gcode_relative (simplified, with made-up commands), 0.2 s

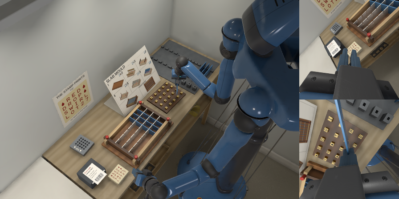R 300 -398 147, 3 -11 -99, -100 -1 -3, 3. L 542 290 251, 49 -66 -57, -82 -14 -55, 10. Base. Camera 484 873 1580, 0 -62 -79, -100 -2 2

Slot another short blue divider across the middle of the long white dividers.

T1 G91 G1 X26.2 Y38.8 Z-0.4 A-0.2 B0.7 C6.1 S0.2
